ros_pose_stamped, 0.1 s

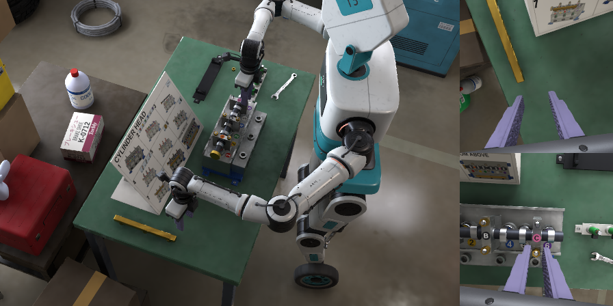R 385 -113 980, 0 0 -100, -36 -93 0, 21. L 550 375 921, -1 -1 -100, -43 -90 1, 45. Base. Camera 401 1168 2517, 1 -56 -83, -100 -8 4
right_pose: {position: {x: 0.3852, y: -0.1132, z: 0.9797}, orientation: {x: -0.983, y: 0.183, z: 0.002, w: 0.000}}
right_gripper: {position: 0.0210}
left_pose: {position: {x: 0.5498, y: 0.3754, z: 0.9211}, orientation: {x: 0.976, y: -0.219, z: -0.002, w: 0.003}}
left_gripper: {position: 0.0446}
base: {forward: 0.0000, left: 0.0000, turn_left: 0.000}

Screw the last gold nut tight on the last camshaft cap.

right_pose: {position: {x: 0.3851, y: -0.1132, z: 0.9798}, orientation: {x: -0.998, y: -0.067, z: 0.002, w: 0.000}}
left_pose: {position: {x: 0.5499, y: 0.3756, z: 0.9209}, orientation: {x: 0.976, y: -0.219, z: -0.002, w: 0.003}}
base: {forward: 0.0000, left: 0.0000, turn_left: 0.001}
